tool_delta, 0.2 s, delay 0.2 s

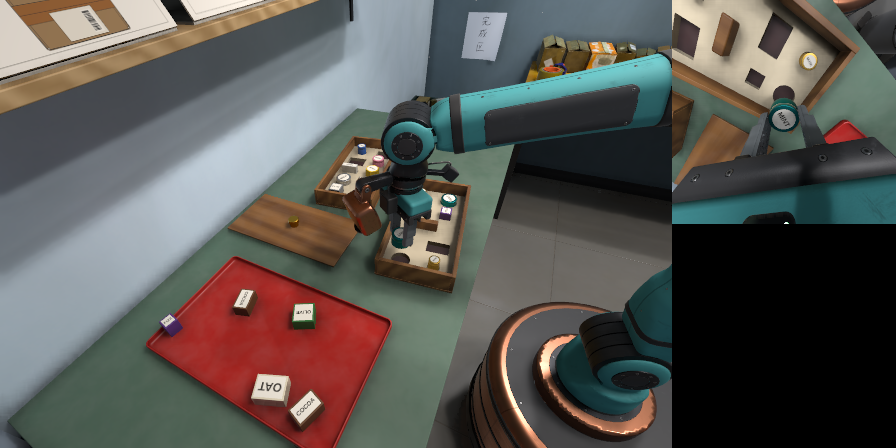R 101 479 502, 0 100 0, 39 0 -92, 38. Base. Camera 584, -5 66 75, 100 7 0

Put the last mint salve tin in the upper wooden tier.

R504499513500500499490 B500500500
